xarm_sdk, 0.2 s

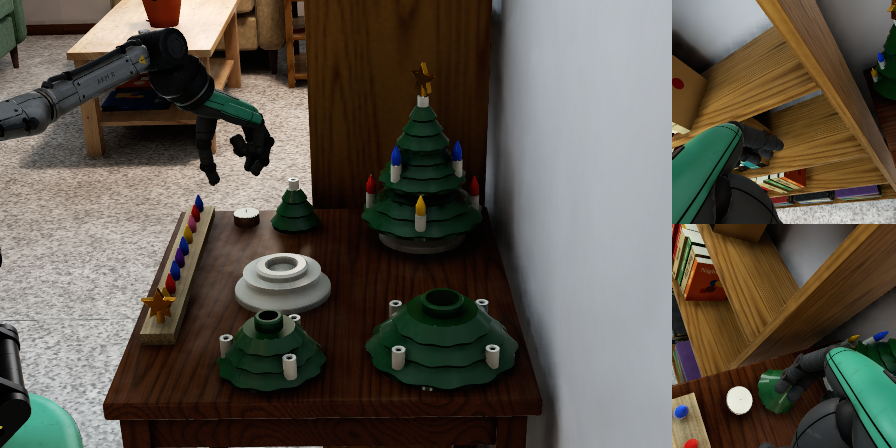R 483 -265 101, 1 0 -100, 96 27 1, 47, tips 15 16 124, 23 78 125, 6 78 125, -10 41 66, -21 39 60. L 490 -85 323, 0 0 -100, -100 0 0, 96, tips 15 12 123, 21 -106 124, 4 -106 125, -13 -107 122, -28 -104 102. Camera 170 -1526 605, 31 85 -42, 93 -36 -3
right.set_servo_cartesian([483.1, -265.4, 100.8, 179.4, 0.0, 105.9])
right.set_gripper_position(421)
right.move_thumb(15.0, 15.8, 124.2)
right.move_index(23.5, 78.1, 125.1)
right.move_middle(5.9, 78.4, 125.2)
right.move_ring(-10.1, 40.6, 66.2)
right.move_little(-21.5, 39.0, 59.9)
left.set_servo_cartesian([489.9, -84.7, 322.7, 180.0, 0.0, -90.0])
left.set_gripper_position(850)
left.move_thumb(15.1, 12.0, 123.1)
left.move_index(21.1, -105.7, 124.2)
left.move_middle(4.0, -106.2, 125.3)
left.move_ring(-12.5, -106.9, 121.6)
left.move_little(-28.1, -104.4, 102.2)

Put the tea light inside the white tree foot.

right.set_servo_cartesian([500.5, -244.5, 75.4, 179.3, 0.2, 108.9])
right.set_gripper_position(427)
right.move_thumb(15.1, 15.7, 124.3)
right.move_index(23.5, 78.0, 125.2)
right.move_middle(5.9, 78.3, 125.3)
right.move_ring(-10.2, 40.8, 66.3)
right.move_little(-21.6, 39.1, 59.8)
left.set_servo_cartesian([490.4, -84.2, 322.8, 180.0, 0.0, -89.9])
